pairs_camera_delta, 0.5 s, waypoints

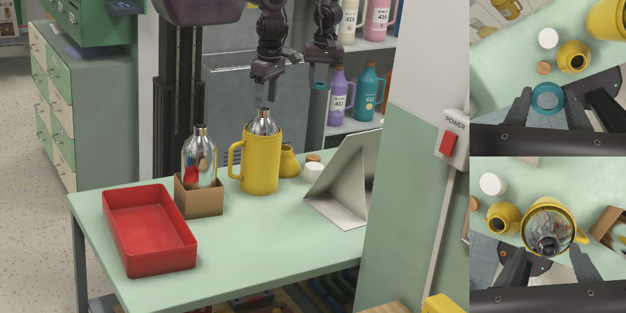R 86 -157 1844, -6 90 43, -57 33 -76, 56. L 253 -213 1957, -6 90 43, -100 -6 -1, 42. Base. Camera 924, 5 -90 -43

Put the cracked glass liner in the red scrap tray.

R: position x=-2 y=+27 z=+12 rotation rx=-0.1 ry=+0.1 rz=-0.3 | L: position x=+0 y=+0 z=+0 rotation rx=+0.0 ry=+0.0 rz=-0.1 grip=-12 | base forward=+0 left=+0 turn_left=+0.0
